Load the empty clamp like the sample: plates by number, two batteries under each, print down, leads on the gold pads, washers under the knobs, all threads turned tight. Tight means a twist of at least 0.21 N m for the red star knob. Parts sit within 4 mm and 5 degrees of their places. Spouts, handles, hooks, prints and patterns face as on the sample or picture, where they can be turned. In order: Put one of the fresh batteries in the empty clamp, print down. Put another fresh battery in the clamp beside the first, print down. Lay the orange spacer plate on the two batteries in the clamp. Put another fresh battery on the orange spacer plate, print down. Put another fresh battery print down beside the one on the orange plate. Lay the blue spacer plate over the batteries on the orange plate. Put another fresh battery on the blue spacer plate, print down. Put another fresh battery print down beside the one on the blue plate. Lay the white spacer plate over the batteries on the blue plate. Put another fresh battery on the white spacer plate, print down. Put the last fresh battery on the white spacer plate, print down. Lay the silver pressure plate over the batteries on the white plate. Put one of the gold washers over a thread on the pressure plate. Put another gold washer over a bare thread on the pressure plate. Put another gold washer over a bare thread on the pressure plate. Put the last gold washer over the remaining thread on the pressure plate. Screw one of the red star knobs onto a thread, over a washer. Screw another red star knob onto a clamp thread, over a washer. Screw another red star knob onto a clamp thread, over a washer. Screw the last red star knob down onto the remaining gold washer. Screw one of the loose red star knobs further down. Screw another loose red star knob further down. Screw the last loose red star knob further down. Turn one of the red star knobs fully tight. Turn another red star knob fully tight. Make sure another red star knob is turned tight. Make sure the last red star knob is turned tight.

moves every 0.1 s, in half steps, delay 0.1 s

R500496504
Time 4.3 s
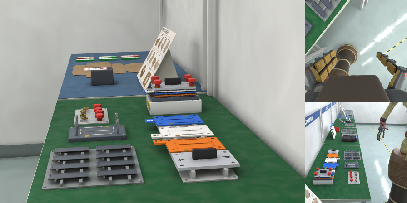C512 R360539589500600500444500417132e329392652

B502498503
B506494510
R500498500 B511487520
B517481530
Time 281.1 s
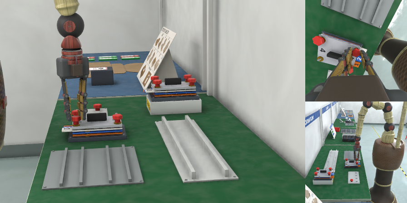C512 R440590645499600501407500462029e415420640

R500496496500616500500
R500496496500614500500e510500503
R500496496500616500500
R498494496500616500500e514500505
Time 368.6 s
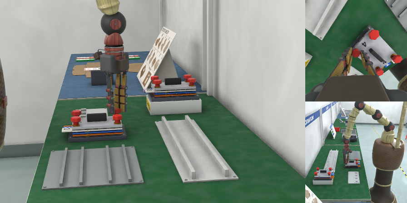C512 R470591669499600501430500428030e436424658

R500496498502552498500
R500496500500524500500
R500496500500510500500
hold
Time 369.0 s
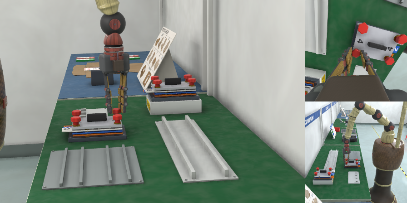C512 R470591669499600501408500461029e436424657

hold
R500496500502502500510
R500496500502502500507
hold
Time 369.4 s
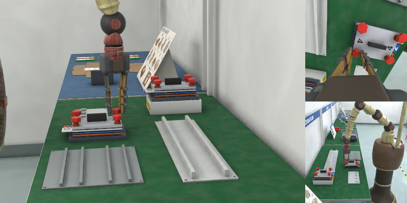C512 R470591669499600501407499462029e436424657

hold
hold
hold
hold
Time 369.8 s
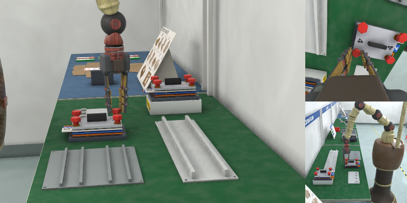C512 R471591670499600501407500463035e436424657

R498496496
R498494496500496498500
R498492498500488498500
R498488498500482500500
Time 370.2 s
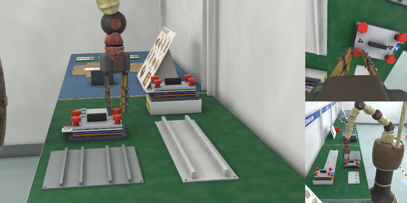C512 R471590669499600501407500462036e435423657

R498482498500478500500
R498480498500478500500
R496482498500478500500
R486488497500478500500
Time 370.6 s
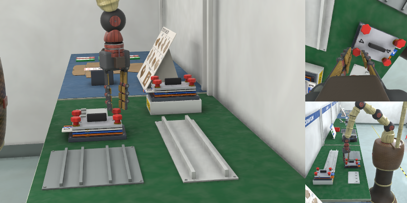C512 R471588669500600501414500449036e434421657

R468494494500478500500
R444496492500480500500
R424496491500480500500
R409496490500478500500
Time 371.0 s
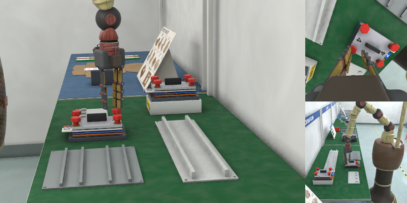C512 R465587669499600501423500437036e432419657

R401496487500478500500
R407496485500478500500
R421498488500480502500
R443498490500480502500
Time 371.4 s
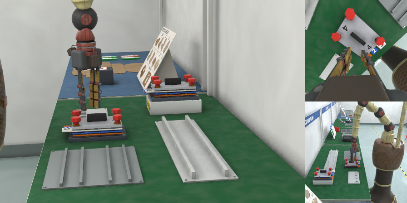C512 R446587667500600501433500425036e428415659

R466500494500478502500
R484504497500478500500
R494508498502478500500
R496510498502480502500
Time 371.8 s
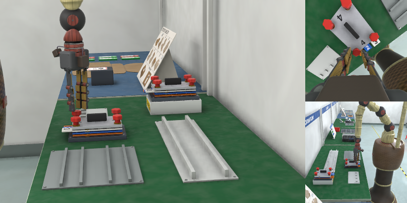C512 R438587666499600500446500416036e426415660

R498510498502480500500
R496510498500478500500
R496508498500478500500e518512507
R498504498500484500500e514508503
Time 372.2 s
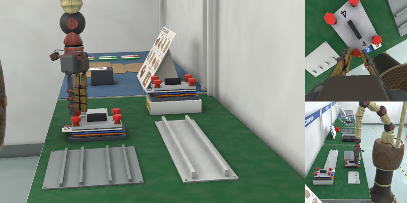C512 R438590666499600500459500409036e425417660

hold
R496498496500498500500
R496496498
hold
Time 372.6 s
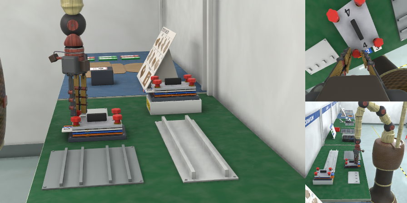C512 R438591666499600500466500406036e426418660

hold
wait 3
R496498498
hold
hold
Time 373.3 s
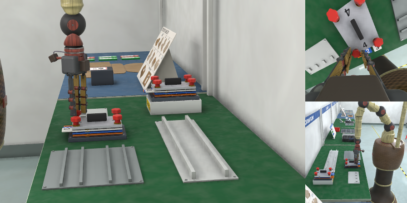C512 R438591666499600500466499406036e427418661

R496498498
hold
R496498496502500500483
hold
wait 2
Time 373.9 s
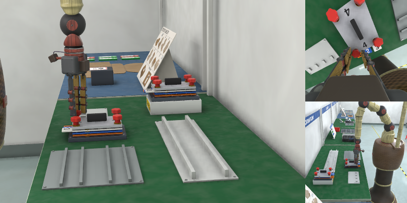C512 R438591666498600500466500406034e426418660

hold
hold
R496498496500506500500
R496498496500538498500
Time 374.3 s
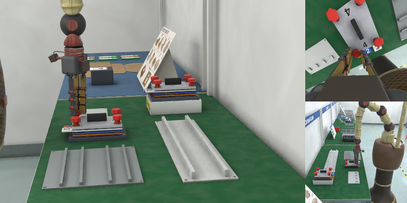C512 R438591666498600500466500406029e426418660

R496498496500574498500
R498498496500596498500
R498498496500596500500
R498498496500568500500
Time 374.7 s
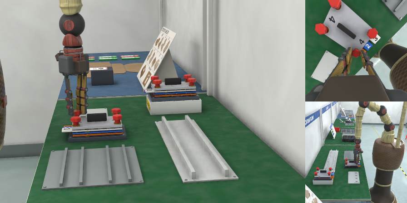C512 R437591666499600501425500434030e425418660

R498498494500538498500
R498498494500516498500
hold
hold
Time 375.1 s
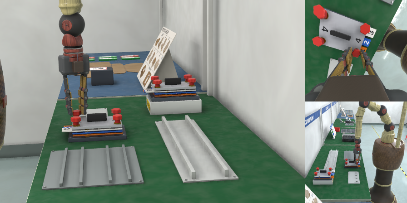C512 R438591666499600502411500454029e425418659

R498498494500502500510
R498498494500502500509
hold
hold
hold
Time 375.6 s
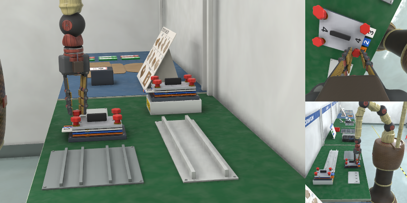C512 R438591666499600502411500454030e425418659

R494500498
R494498500
R496488500
R498478498
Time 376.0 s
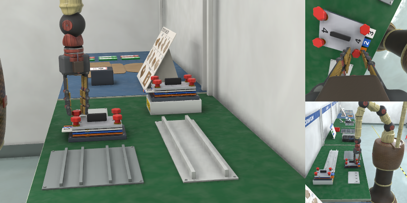C512 R438591666499600501411500455038e426418660

R498466498
R496458498
R496448500
R494432500
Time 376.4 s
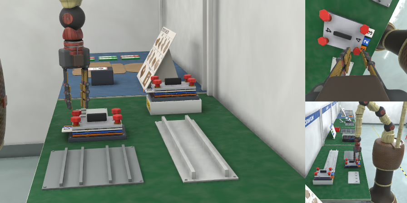C512 R438584666499600502411500455038e425412659

R494420498
R496416496
R498422496500500500500
R500440498e451462481
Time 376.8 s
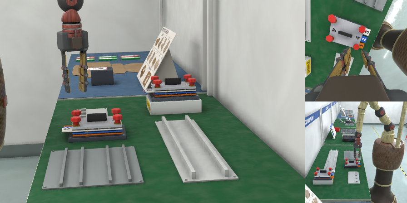C512 R437570666499600501411500455038e415399656

R500462498e469478488
R500482500e488492495
R500492500e500498500
Re504502500
